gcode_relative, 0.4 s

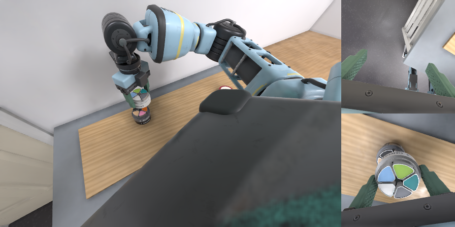R 477 -189 935, -1 -1 -100, 23 -97 0, 77. L 360 318 998, -1 0 -100, 0 -100 0, 110. Base. Head -46 54. Camera 181 -52 1252, 41 -42 -81, -72 -70 0

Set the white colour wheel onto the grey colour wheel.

T1 G91 G1 X5.2 Y19.0 Z-5.4 A0.4 B0.3 C29.1 S67.9
